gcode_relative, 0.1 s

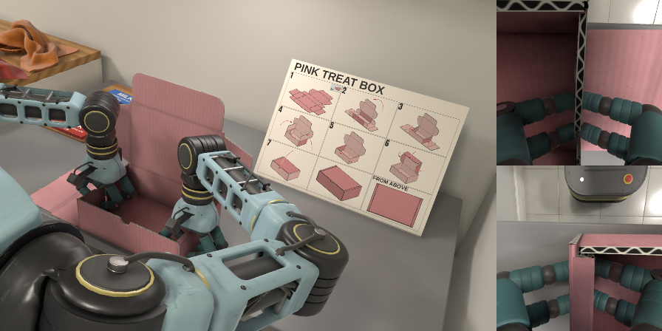R 444 -98 -1, -18 -7 -98, -3 100 -6, 6, tips 19 -7 104, 19 15 109, -19 15 108, -19 -7 103. L 477 137 7, 0 1 -100, -1 100 1, 0, tips 19 6 110, 19 -9 109, -19 -8 109, -19 8 109. Base. Camera -106 -411 633, 78 32 -54, 44 -89 11

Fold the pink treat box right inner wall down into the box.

T1 G91 G1 X0.1 Y0.1 Z1.9 A0.3 B0.1 C-0.2 S3.4
T1 M100 (index) 0.0 0.2 1.2
T1 M100 (middle) 0.0 0.9 1.1
T2 G91 G1 X0.1 Y0.0 Z1.9
T2 M100 (thumb) 0.0 1.0 0.0
T2 M100 (index) 0.0 -1.0 1.0
T2 M100 (ring) 0.0 1.4 -0.4
